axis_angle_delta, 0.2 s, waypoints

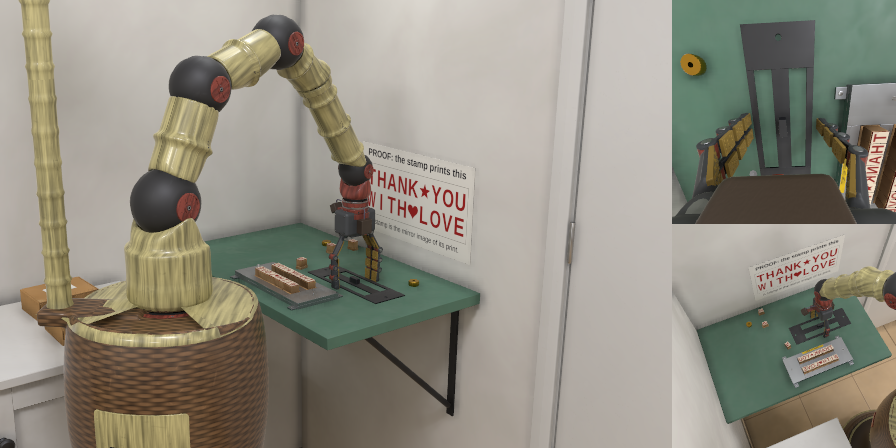R 526 -327 12, 0 0 -100, -65 76 0, 102. Camera -1448 -416 723, 96 7 -28, 7 -100 1

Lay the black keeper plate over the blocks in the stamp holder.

position: 0.0 0.0 -0.1; rotation: 0.87 0.39 0.30 0.2; gripper: 8.4
